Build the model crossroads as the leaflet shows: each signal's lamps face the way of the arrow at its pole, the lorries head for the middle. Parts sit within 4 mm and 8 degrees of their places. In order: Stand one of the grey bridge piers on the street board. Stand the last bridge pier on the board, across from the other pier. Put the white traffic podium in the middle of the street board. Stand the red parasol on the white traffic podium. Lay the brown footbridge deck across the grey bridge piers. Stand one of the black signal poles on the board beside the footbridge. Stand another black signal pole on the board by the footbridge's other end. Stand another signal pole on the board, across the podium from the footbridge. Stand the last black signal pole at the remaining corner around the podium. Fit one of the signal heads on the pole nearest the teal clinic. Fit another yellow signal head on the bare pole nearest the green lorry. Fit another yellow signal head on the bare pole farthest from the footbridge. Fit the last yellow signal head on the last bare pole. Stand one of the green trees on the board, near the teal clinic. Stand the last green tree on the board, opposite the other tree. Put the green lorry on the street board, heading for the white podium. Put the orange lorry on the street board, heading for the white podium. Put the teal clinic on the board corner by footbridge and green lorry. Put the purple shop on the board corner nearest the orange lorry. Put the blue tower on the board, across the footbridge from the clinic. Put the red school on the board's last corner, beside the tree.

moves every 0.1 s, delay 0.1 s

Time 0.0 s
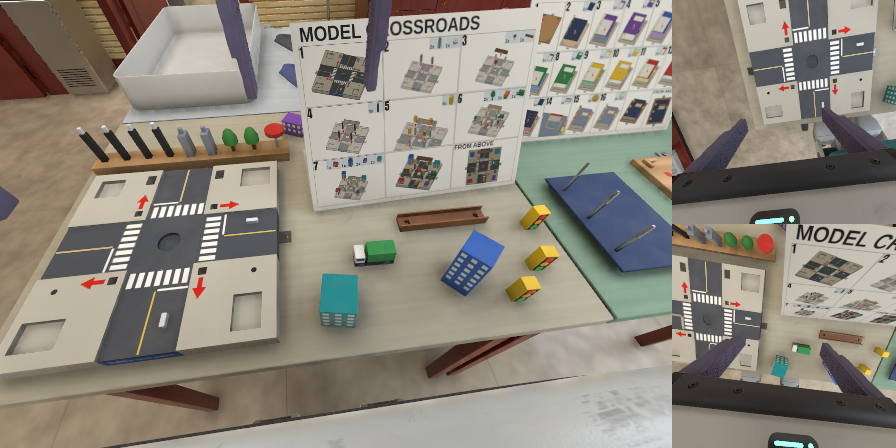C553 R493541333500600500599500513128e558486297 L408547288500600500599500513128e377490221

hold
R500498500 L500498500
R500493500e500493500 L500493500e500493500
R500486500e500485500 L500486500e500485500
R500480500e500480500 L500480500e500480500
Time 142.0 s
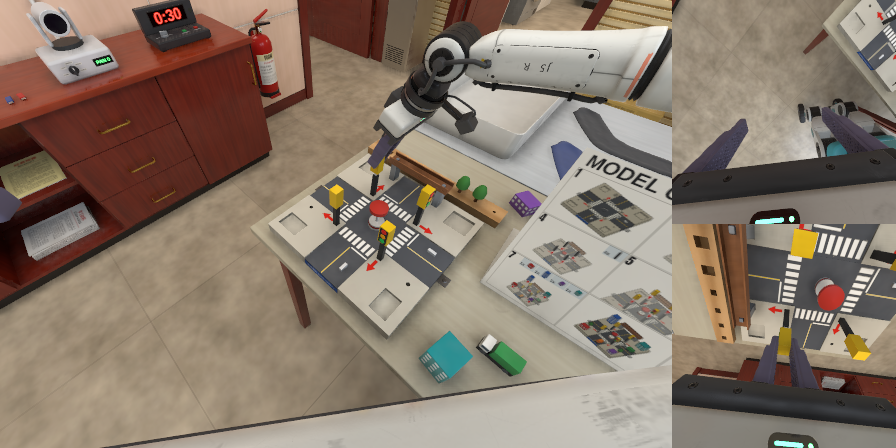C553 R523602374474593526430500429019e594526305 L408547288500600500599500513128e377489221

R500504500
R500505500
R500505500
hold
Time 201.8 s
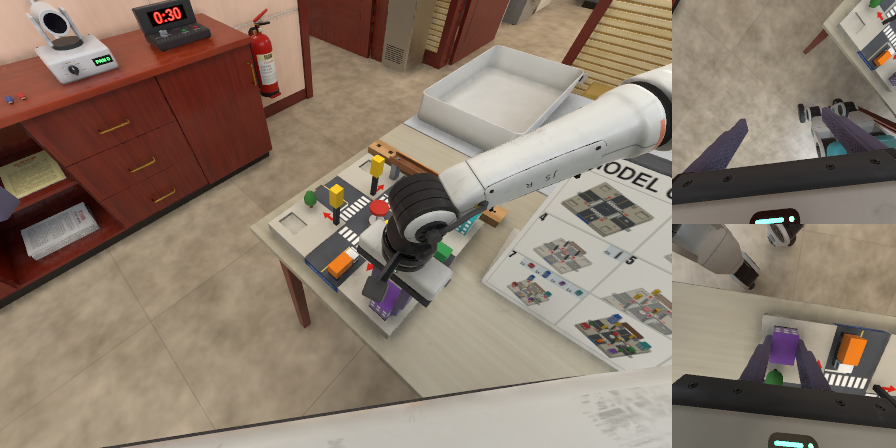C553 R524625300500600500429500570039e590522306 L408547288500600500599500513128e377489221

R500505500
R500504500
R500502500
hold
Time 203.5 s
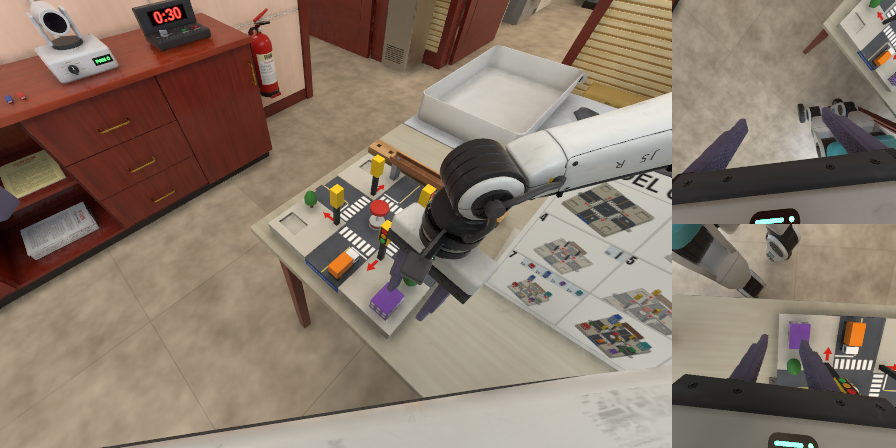C553 R533612295491599493439500579054e605518297 L408547288500600500599500513128e377489221

R545492488492516512500
R547494488493514511500
R547495484494513509500
R546496479495512508500
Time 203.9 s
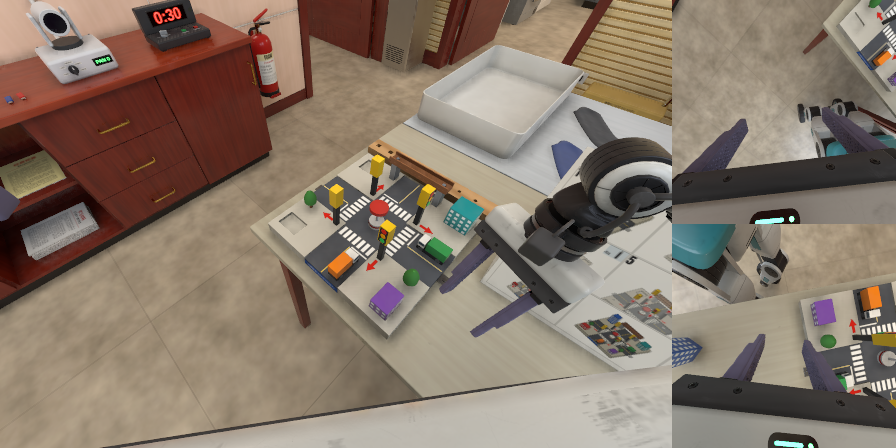C553 R552608289470595487459500591064e633528263 L408547288500600500599500513128e376489221

R544497473496510508500
R541497467497510508500e492528412
R536496462497510507500e482521416
R530496458497510507500e472517421
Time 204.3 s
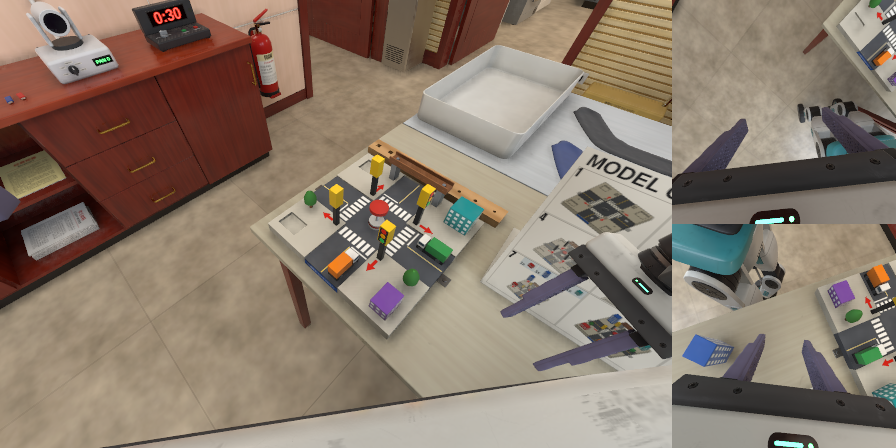C553 R571606277455589489475499597064e636544222 L408547288500600500599500513128e376489221

R521496455497511509500e464509428
R510496451497511510500e460489433
R505497456498510508500e463471445
R506498469498508507500e478456468
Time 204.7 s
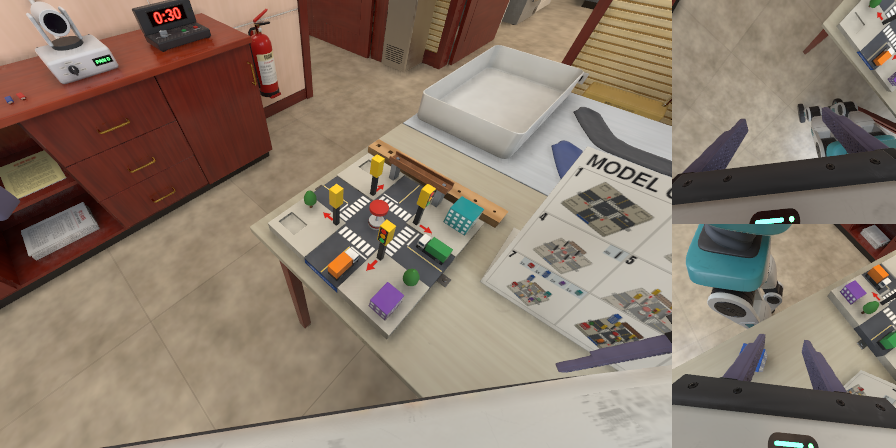C553 R578604257442581496492500600064e621547188 L408547288500600500599500513128e377489221

R509500480498506506500e494437490
R511501485499506505500e500430506
R511504488500505504500e500450508
R509507491500504502500e500476507
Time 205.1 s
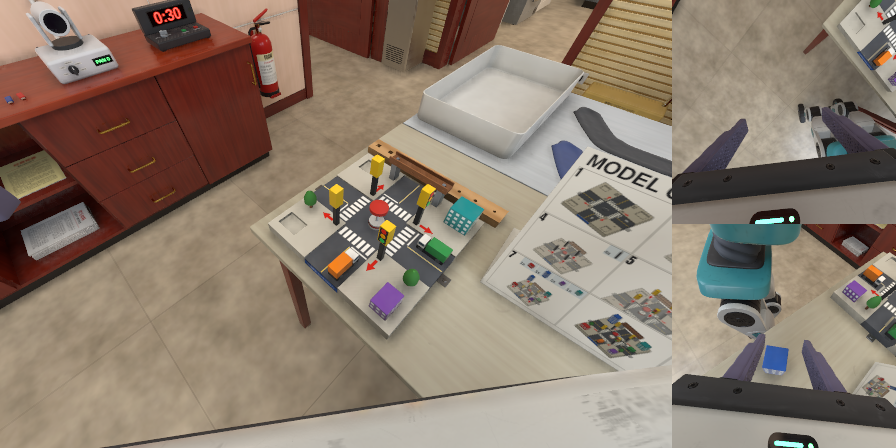C553 R582604248434576501503501600064e615522180 L408547288500600500599500513128e377489221

R505505496500502501500e501491504
hold
hold
R500500499
R500502499
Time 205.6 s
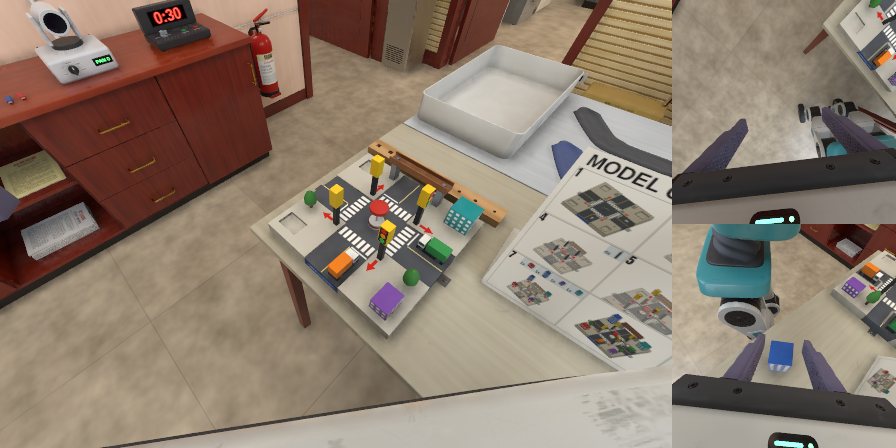C553 R584606246433574503505501600064e615515182 L408547288500600500599500513128e377489221

R500509499e505496507
R499517499e511493515
R499525499e516494521
R500529499e519496526
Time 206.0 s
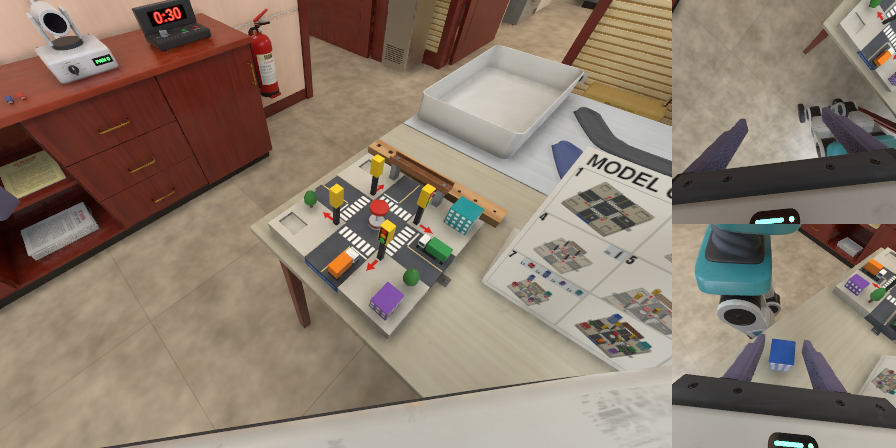C553 R583610246433574503505501600064e617514185 L408547288500600500599500513128e377489221

R501524500e515499521
R500515500500499499476e509501513
R500508500e505500507
hold
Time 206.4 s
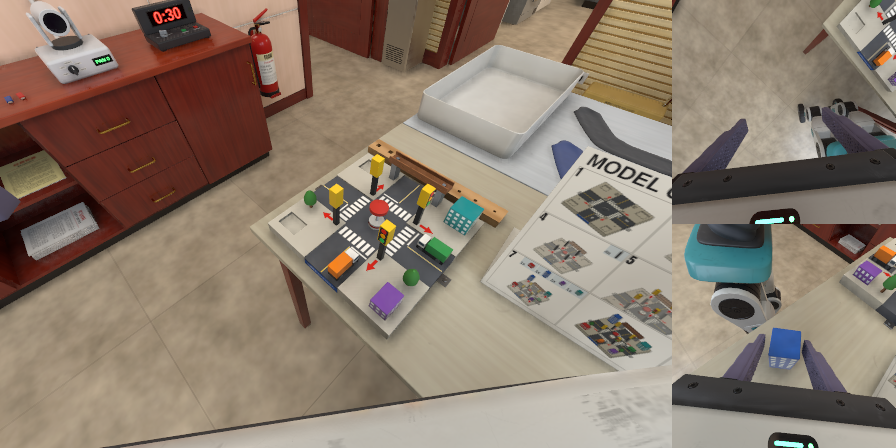C553 R583620246433574502504501600064e624514194 L408547288500600500599500513128e377489221

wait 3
R500500500500500500496
hold
hold
R500493500501500500500
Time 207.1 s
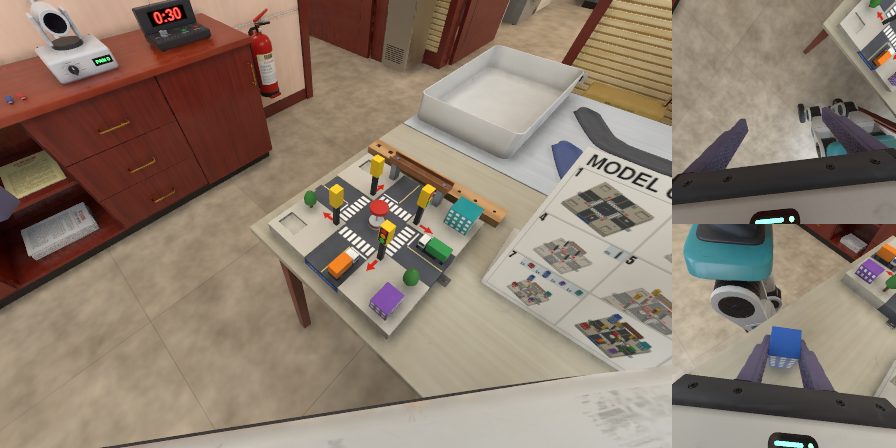C553 R583621246433575502504501600044e624514195 L408547288500600500599500513128e377489221

R500485501
R499476502500501500500
R498467505e488475497
R495461512500502501500e488473500
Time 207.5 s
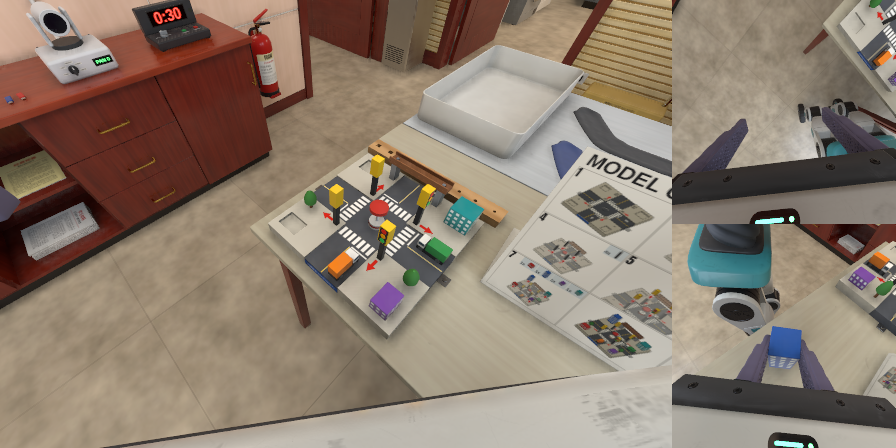C553 R583612247434575503505500600044e621510192 L408547288500600500599500513128e377489221

R491459521500503501500e489481497
R487465532500504501500e497492502
R484474541501506501500e506498511
R482483547501507501500e515504519
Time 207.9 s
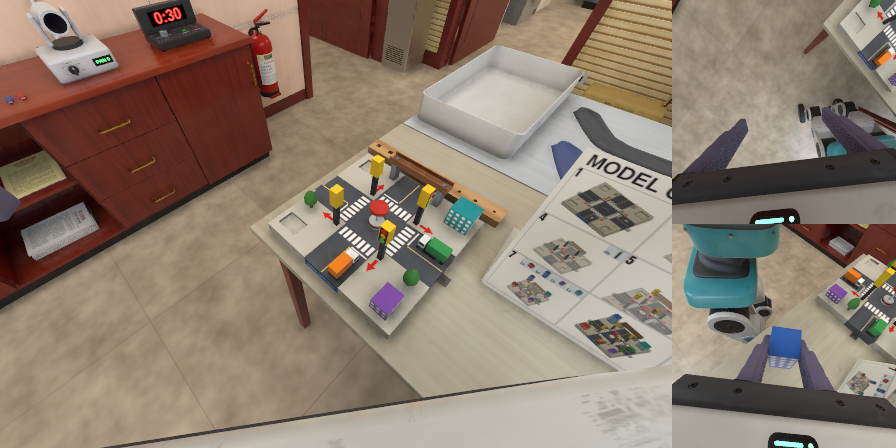C553 R579596258434575506510500600044e617500193 L408547288500600500599500513128e377489221

R482489549501507501500e520508526
R481491549501507501500e521510530
R480491549501507501500
R479490549501507501500
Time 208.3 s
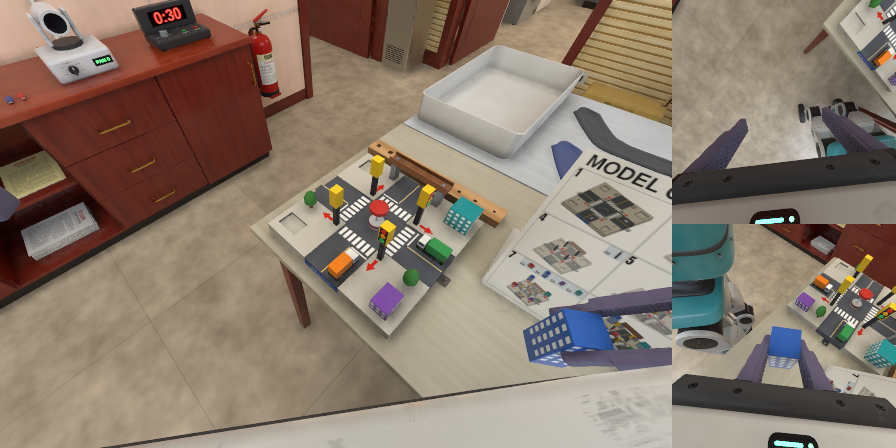C553 R571591278435575513519500598044e625503204 L408547288500600500599500513128e377489221

R479490548501507501500
R480491549501508500500
R480491550501508500500e513516540
R480490549501507501500e512523540
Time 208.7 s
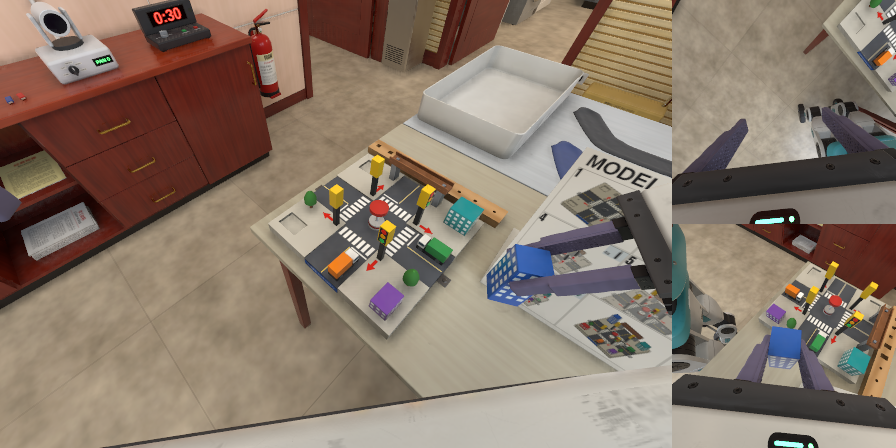C553 R562587300437575519529500596044e632506221 L408547288500600500599500513128e377489221

R481490549501507501500
R481491549501507500500
R480491549501507500500
R481490550501508501500
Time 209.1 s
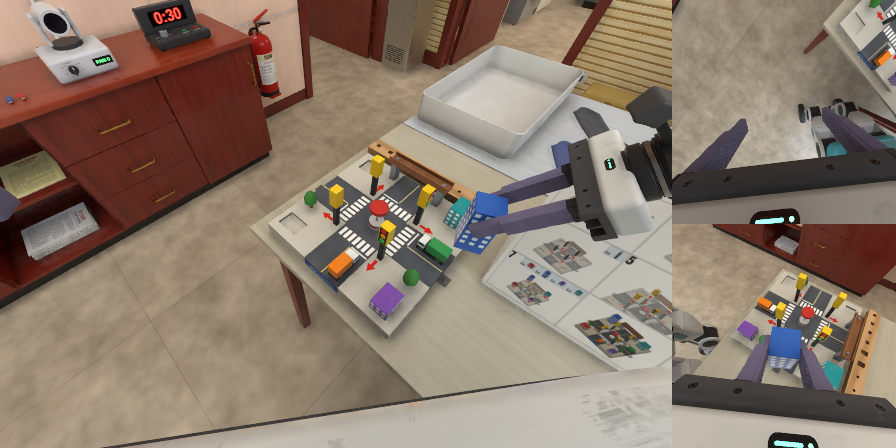C553 R553583321439575525538500592044e637519240 L408547288500600500599500513128e377489221

R482490550501508501500e487574550
R481490550501508500500e477563552
R480490549501507500500e471541552
R480490548500507500500
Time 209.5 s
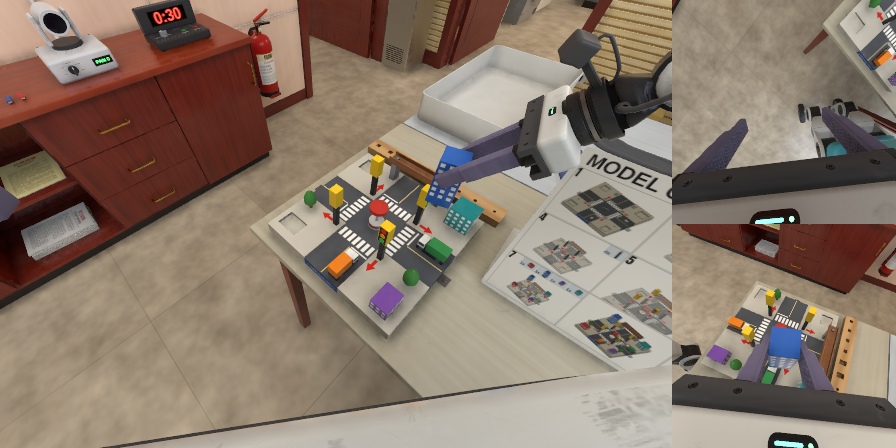C553 R544579342441574532548500587044e631548262 L408547288500600500599500513128e377489221

R481491548501507499500
R481491549501507499500
R480491548501507500500
R480490548501507500500
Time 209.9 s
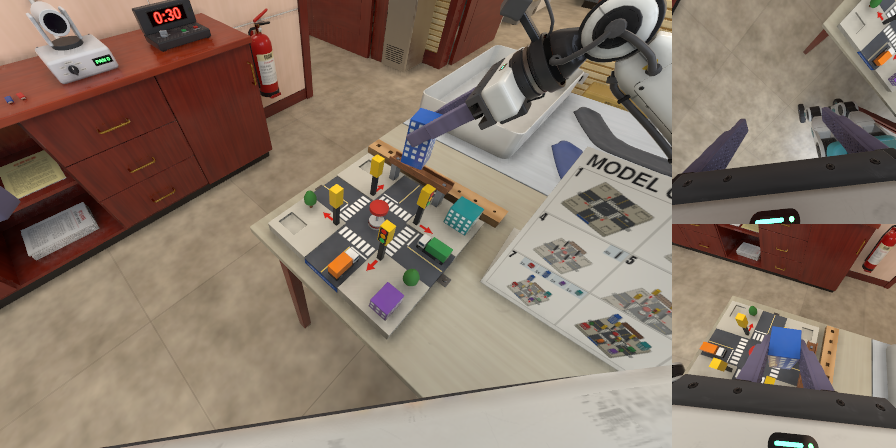C553 R536575364445575538557501582044e617557283 L408547288500600500599500513128e377489221

R481491548501507500500
R482493548501507500500
R482499547502507499500
R484515541502506499500
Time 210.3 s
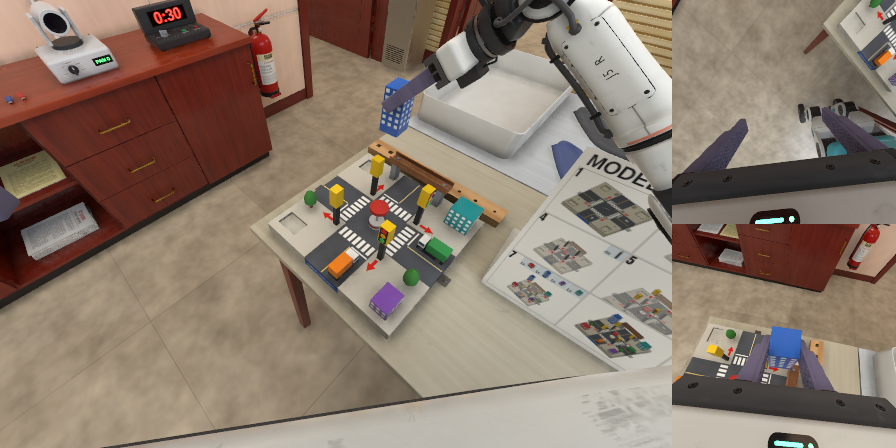C553 R527572385449575543565501576044e601555298 L408547288500600500599500513128e377489221

R488531534501504500500
R492543524501503500500
R495549516
R498551510502502499500
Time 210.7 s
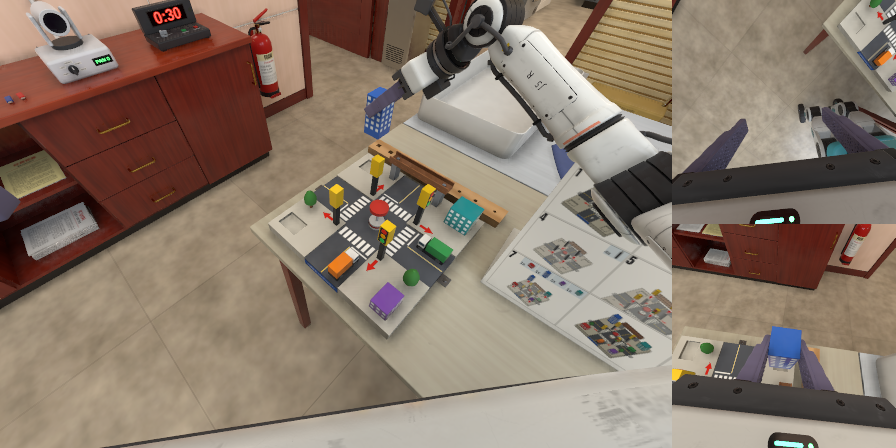C553 R522587397452575546570501572044e589557303 L408547288500600500599500513128e377489221

R499549506
R501542502
R500533501
R500522500500500500500
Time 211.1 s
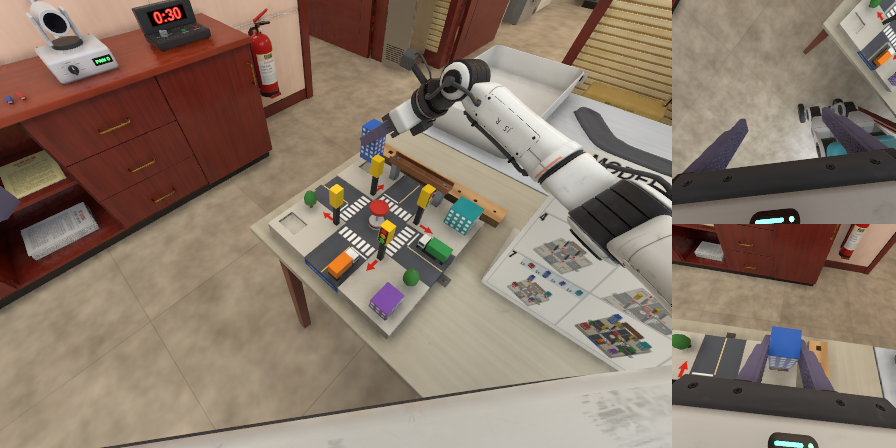C553 R521606400453574548571500571044e586565301 L408547288500600500599500513128e377489221

R500513500
R501506500
hold
hold
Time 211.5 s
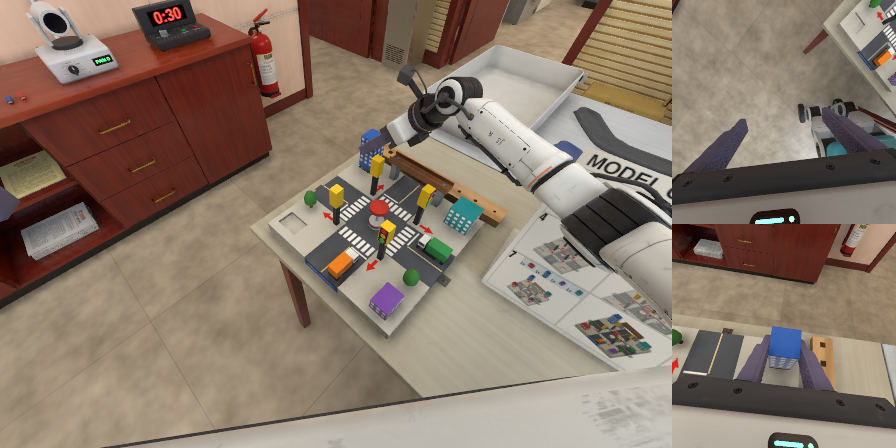C553 R521612400453574547571500571044e585567300 L408547288500600500599500513128e377489221

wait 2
R500501501
R500503501499501500500
R499504501
R500505500
